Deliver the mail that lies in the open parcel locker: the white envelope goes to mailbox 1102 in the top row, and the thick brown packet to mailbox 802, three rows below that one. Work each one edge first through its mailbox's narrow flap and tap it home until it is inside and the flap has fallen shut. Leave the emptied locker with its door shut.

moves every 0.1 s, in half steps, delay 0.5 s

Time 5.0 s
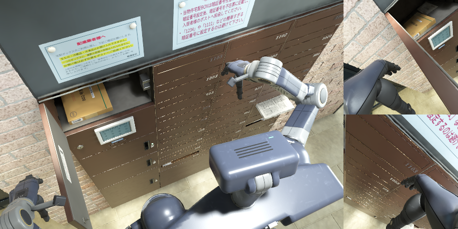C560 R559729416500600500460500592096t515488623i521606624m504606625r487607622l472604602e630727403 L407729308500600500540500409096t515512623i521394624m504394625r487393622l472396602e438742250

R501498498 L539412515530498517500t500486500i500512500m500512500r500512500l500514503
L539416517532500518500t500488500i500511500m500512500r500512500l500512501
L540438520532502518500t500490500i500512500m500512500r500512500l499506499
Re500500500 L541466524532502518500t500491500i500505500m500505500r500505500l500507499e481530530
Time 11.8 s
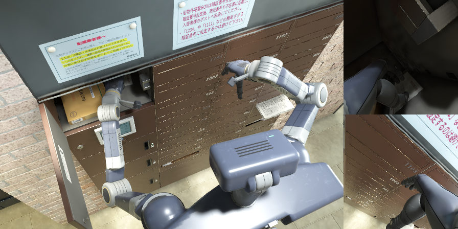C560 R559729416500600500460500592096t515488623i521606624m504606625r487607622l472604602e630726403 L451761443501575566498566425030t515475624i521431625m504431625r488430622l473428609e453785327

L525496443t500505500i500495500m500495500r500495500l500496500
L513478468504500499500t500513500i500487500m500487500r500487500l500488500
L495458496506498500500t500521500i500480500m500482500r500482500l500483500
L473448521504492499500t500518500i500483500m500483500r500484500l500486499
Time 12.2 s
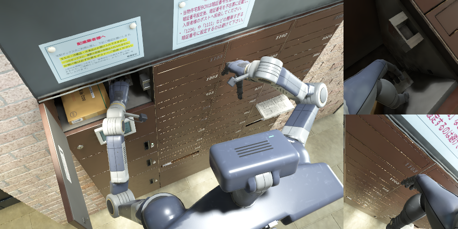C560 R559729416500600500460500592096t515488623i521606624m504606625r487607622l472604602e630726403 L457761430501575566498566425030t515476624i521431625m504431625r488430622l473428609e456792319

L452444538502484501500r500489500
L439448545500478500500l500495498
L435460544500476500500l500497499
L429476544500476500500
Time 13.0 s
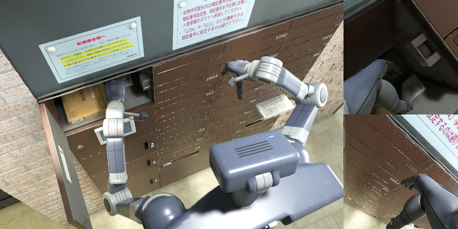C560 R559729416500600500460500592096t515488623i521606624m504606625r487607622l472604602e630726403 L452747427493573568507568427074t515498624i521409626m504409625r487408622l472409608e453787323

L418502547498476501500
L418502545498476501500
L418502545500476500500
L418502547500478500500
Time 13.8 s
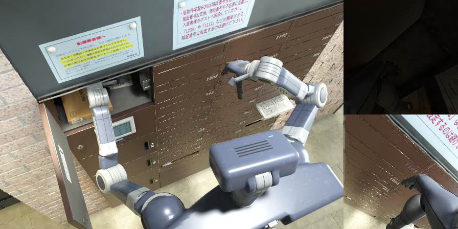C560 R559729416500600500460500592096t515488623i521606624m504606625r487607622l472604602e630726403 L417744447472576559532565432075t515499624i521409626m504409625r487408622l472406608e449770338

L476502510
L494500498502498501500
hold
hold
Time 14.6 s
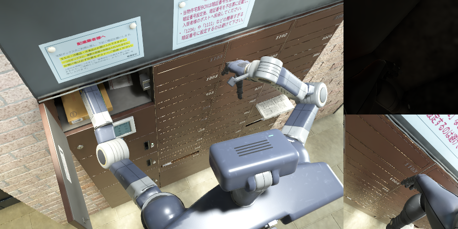C560 R559729416500600500460500592096t515488623i521606624m504606625r487607622l472604602e630726403 L390745463460577550548564440075t515499624i521409626m504409625r487408622l472406608e452748352

hold
hold
hold
L501514496
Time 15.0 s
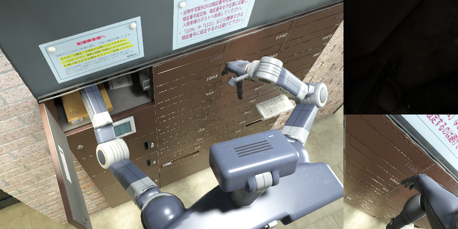C560 R559729416500600500460500592096t515488623i521606624m504606625r487607622l472604602e630726403 L390745463460576551548565440075t515499624i521409626m504409625r487408622l472406608e452748352

L499528496
L499534496
L502530492
L510518474
L520506454e485552466
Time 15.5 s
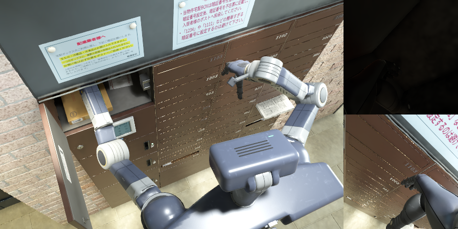C560 R559729416500600500460500592096t515488623i521606624m504606625r487607622l472604602e630726403 L391746463460576550548564440075t515499624i521409626m504409625r487408622l472406608e452749352

L522502444
L522502444
L522502446t499503500
L524502446t499504500
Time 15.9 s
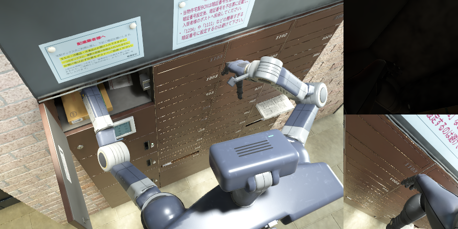C560 R559729416500600500460500592096t515488623i521606624m504606625r487607622l472604602e630726403 L390753463460576551548565440075t515499624i521409626m504409625r487408622l472406608e452753351

L523502448
L520498454t500498500i500503500m500504500r500503500l500504501
L509478482t500491500i500511500m500512500r500511500l500511502
L503458511i500511500m500512500r500511500l500512501
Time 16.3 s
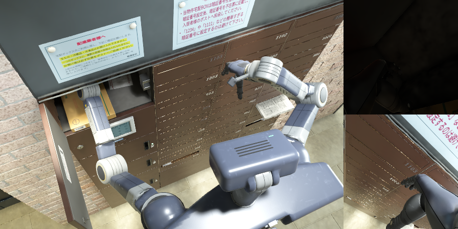C560 R559729416500600500460500592096t515488623i521606624m504606625r487607622l472604602e630726403 L395753453460576551548565441073t515496625i521409626m504409625r487408622l472406608e450765343

L512458524498506499500t500491500i500511500m500512500r500511500l500513500
L526474526498514499500t500492500i500512500m500512500r500512500l500511500
L546490521498524499500t500491500i500511500m500505500r500511500l500505500
L560502517498532499500t500491500i500506500m500506500r500506500l500504500e493500494
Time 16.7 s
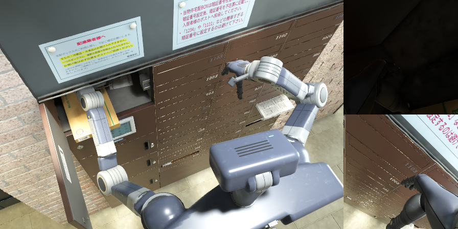C560 R559729416500600500460500592096t515488623i521606624m504606625r487607622l472604602e630726403 L400753442460576551548565440072t515496625i521409626m504409625r487408622l472408608e450774336

L563510514498534499500t500497499i500504499m500503499r500503500e492502491
L562512516496534499500t501485496i500509498m500507498
L561512520494534498500t500496499i500502500m500501500
L560512523494534498500t501488498i500505499m500502500
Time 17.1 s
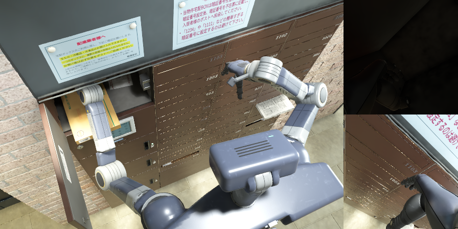C560 R559729416500600500460500592096t515488623i521606624m504606625r487607622l472604602e630726403 L402746446463577552545564437047t515486625i521424626m504425626r487422622l472424609e448768340

L557516525492532500500t499505502i500495501m500498501
L555516524490532499500
L555514524488532499500
L554516524487532501500
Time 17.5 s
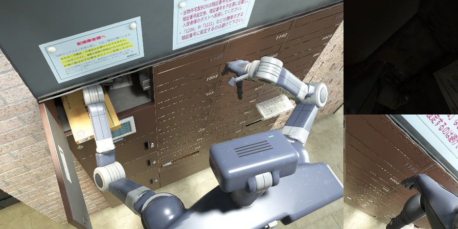C560 R559729416500600500460500592096t515488623i521606624m504606625r487607622l472604602e630726403 L417748451477579557528562426029t515476624i521433625m504431625r488429622l472428609e447768338

L553516526487532501500
L549514525487530501500
L532508513494518500500
hold
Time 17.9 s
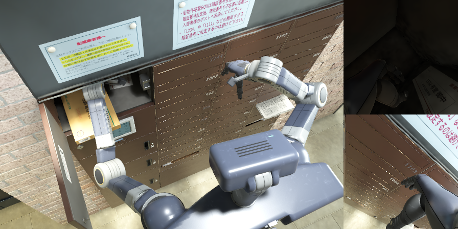C560 R559729416500600500460500592096t515488623i521606624m504606625r487607622l472604602e630726403 L430752457492583556508556418026t515473624i521432625m504431625r488430622l472428609e448765341

L502500494500500500500
hold
hold
hold
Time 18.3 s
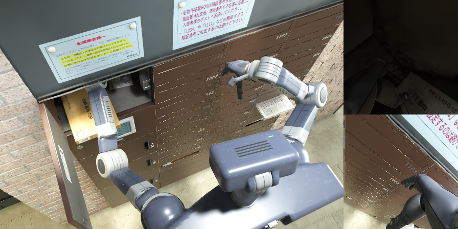C560 R559729416500600500460500592096t515488623i521606624m504606625r487607622l472604602e630726403 L442756463504588548487548413030t515476625i521431625m504431625r488430622l472428609e451757348

L499498498
L498498499
hold
L501498496
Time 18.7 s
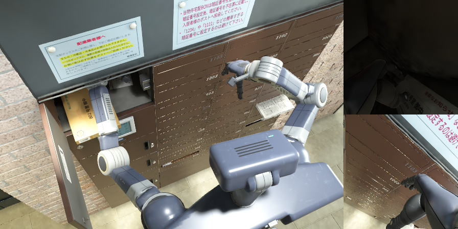C560 R559729416500600500460500592096t515488623i521606624m504606625r487607622l472604602e630726403 L444756463505588547485547413030t515476625i521431625m504431625r488430622l472428609e452757349

hold
hold
L501512496
L504524495
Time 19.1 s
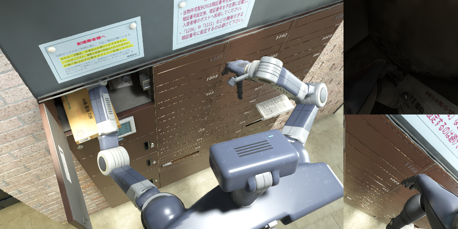C560 R559729416500600500460500592096t515488623i521606624m504606625r487607622l472604602e630726403 L443756464505588547485547413030t515476625i521431625m504431625r488430622l472428609e452757349

L504528495
L504524493
L512516474
L521510456
L523508448t501506501e487536465
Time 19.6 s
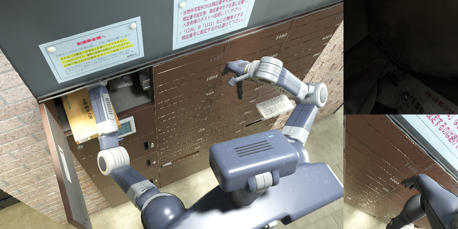C560 R559729416500600500460500592096t515488623i521606624m504606625r487607622l472604602e630726403 L443757464505588547485547413030t515476625i521431625m504431625r488430622l472428609e452757349

L524506446t502508501
L522506446t502509501
L524506446t502510501
L524506446t501510502
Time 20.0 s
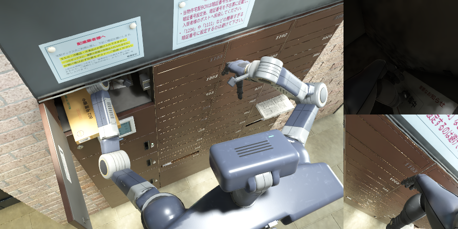C560 R559729416500600500460500592096t515488623i521606624m504606625r487607622l472604602e630726403 L445762461505588547485548413025t514471624i521431625m504431625r488430622l472428609e452762346

L523506448t501511502
L523508448
L524508446t501511502
L522508446t501512502
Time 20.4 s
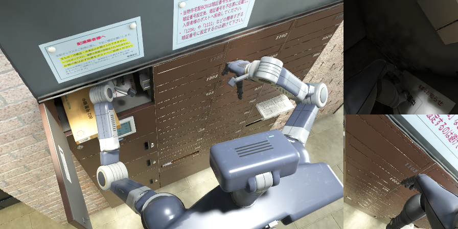C560 R559729416500600500460500592096t515488623i521606624m504606625r487607622l472604602e630726403 L450762450505588548485548413025t515471623i521431625m504431625r488430622l472428609e449771338

L521508448t501513502
L523510448e500522471
L524510446t500513502
L524510446t500514502
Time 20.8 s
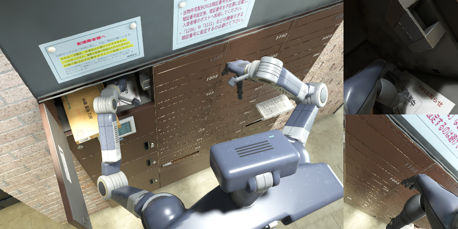C560 R559729416500600500460500592096t515488623i521606624m504606625r487607622l472604602e630726403 L455762439505588548485548413027t515472624i521431625m504431625r488430622l472428609e450777332

L520508452
L513496470502500499500t501515501
L503480488509500498500t501515501
L499470496513500498500
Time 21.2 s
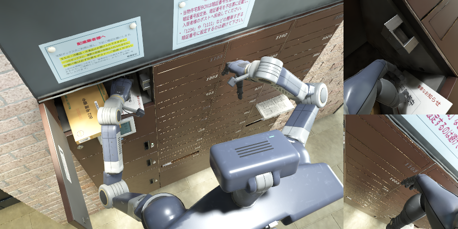C560 R559729416500600500460500592096t515488623i521606624m504606625r487607622l472604602e630726403 L459761428505588548486548413027t515473624i521431625m504431625r488430622l472428609e450783326

L497468497513502498500t500499500
L499480498t500491499
L501490496502500501500t500489499
L501496496
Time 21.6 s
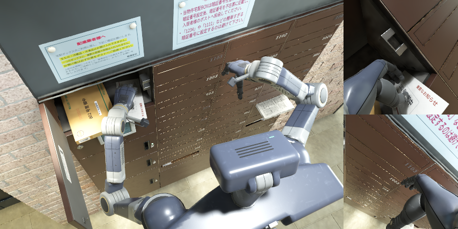C560 R559729416500600500460500592096t515488623i521606624m504606625r487607622l472604602e630726403 L463761419505587549486549414032t515477625i521431625m504431625r488430622l472428609e451787321

hold
L500500492502498501500
L501500452502496499500
L501500411502494499500
